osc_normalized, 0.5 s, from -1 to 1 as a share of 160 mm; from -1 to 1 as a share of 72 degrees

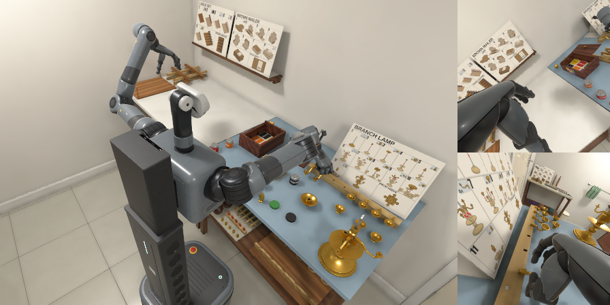R 702 -296 65, 23 -5 -97, -35 -94 -4, 7, tips 17 30 108, 25 63 109, 6 44 75, -13 40 67. L 398 549 425, 1 0 -100, -98 20 -1, 96, tips 17 13 122, 29 -106 123, 6 -107 125, -18 -107 121. Base. Camera -379 -572 966, 59 50 -63, 68 -73 5

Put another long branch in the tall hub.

[0.056, -0.020, -0.182, 0.000, 0.000, 0.003, 0.87, 0.000, 0.000, 0.000, 0.000, 0.000, 0.000, 0.000, 0.000, 0.000, 0.000, 0.000, 0.000, 0.000, 0.000, 0.000, 0.000, 0.000, 0.000, -1.00, 0.000, 0.000, 0.000, 0.000, 0.000, 0.000, 0.000, 0.000, 0.000, 0.000, 0.000, 0.000, 0.000, 0.000, 0.000]
